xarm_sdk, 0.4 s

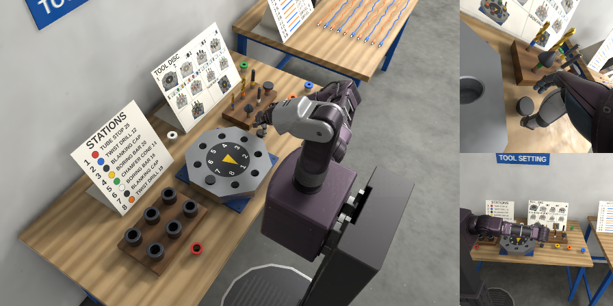R 395 -475 833, 0 0 -100, 73 -68 0, 59, tips 13 3 104, 20 75 105, 6 75 106, -8 33 55, -18 33 50. Base. Camera -47 472 1997, 33 -52 -79, -84 -54 1
arm.set_servo_cartesian([395.4, -475.0, 832.6, 179.9, -0.3, 47.2])
arm.set_gripper_position(619)
arm.move_thumb(12.9, 3.5, 104.3)
arm.move_index(20.3, 74.5, 105.3)
arm.move_middle(5.8, 75.0, 105.5)
arm.move_ring(-8.2, 33.3, 55.1)
arm.move_little(-18.2, 32.6, 49.7)
base.move(0.0, 0.0, 0.0)

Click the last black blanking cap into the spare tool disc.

arm.set_servo_cartesian([394.8, -475.3, 815.5, 180.1, 0.2, 47.2])
arm.set_gripper_position(620)
arm.move_thumb(13.0, 3.6, 104.4)
arm.move_index(20.2, 74.7, 105.2)
arm.move_middle(5.8, 75.2, 105.5)
arm.move_ring(-8.2, 33.4, 54.5)
arm.move_little(-17.9, 33.3, 49.5)
base.move(0.0, -0.1, 0.0)
